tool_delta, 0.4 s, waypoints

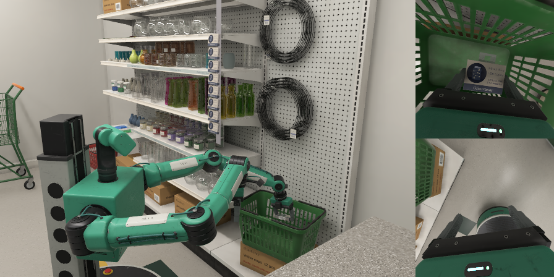R 122 665 1302, 0 100 0, -14 0 -99, 110. L 416 899 1698, 24 97 5, 74 -15 -66, 82. Camera 1228, 0 26 97, 100 0 0

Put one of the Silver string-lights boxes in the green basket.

R500499504500500500500 L499499504499501500490
